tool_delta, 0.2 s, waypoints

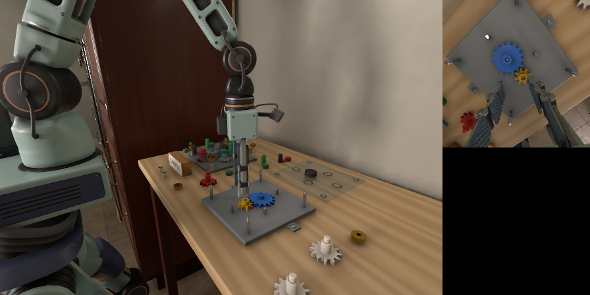R 38 262 496, 1 100 1, 9 1 -100, 46. Base. Camera 332, -1 32 95, 100 4 0

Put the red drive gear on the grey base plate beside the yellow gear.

R474452489500500483500 B500500500
